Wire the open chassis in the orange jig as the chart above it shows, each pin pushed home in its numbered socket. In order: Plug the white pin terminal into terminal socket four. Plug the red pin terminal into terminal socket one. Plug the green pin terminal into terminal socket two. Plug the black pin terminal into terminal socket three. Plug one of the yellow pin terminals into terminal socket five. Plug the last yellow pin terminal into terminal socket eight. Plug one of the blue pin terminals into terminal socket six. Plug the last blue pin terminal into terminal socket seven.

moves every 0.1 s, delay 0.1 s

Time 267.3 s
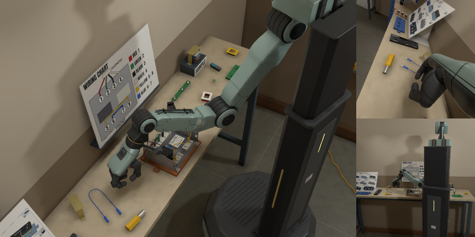C547 R453851497514599494418509443004t523539628i524573630m508553589r487548579e538815559

R479514482483498494500
R481515485485499496500
R484516488488500497500
R490518490491501498500
R495517493494502499500
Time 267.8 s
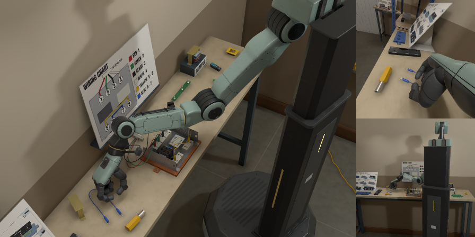C547 R442858487525592470421501439004t523539628i524573630m508553589r487548579e528807560

R499512497
R501505500
hold
R501501500
hold
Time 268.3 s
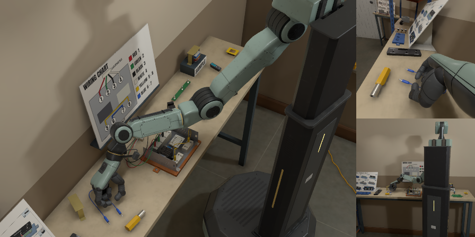C547 R442862485525591466420499440004t523539628i524573630m508553589r487548579e528807560

hold
hold
R502503497t499497500i499503500
R504505494
R505506493500500499500
R505506493
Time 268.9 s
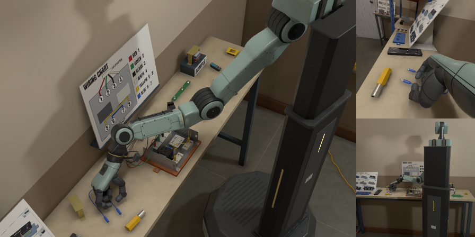C547 R443863484525591466420500440008t522537628i524576630m508553590r487548579e529807559

R505506493
R506506494
R504506496
R501505499
R499504501
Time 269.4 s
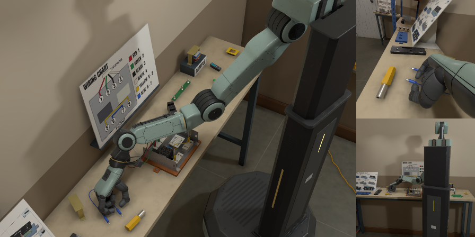C547 R445867481525591466420500440009t522537628i523576630m508553590r487548579e530808558

R499503501
R500502500
R501502500
Rt500500501
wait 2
Rt500503500i500497500
Rt500504500i501495500
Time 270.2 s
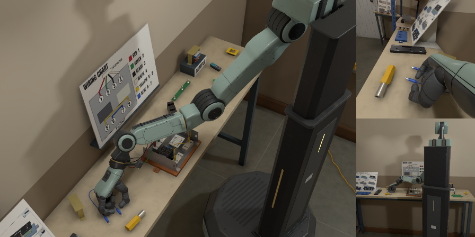C547 R445868481525591466420500440008t522537628i523576630m508553590r487548579e529807558

hold
Ri501495500
Ri500495500
Ri500495500
Rt499503500i500495500
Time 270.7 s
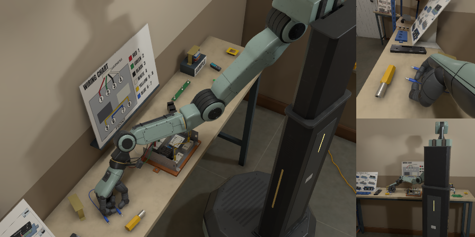C547 R445868481525591466420500440000t523541628i524568631m508553589r487548579e529808558

R500502500i501495500
Rt500504501
Rt500499501i500499500
Rt500501499i500498498m500500499r500500499
Rt500502498i500497497m500500496r500500497
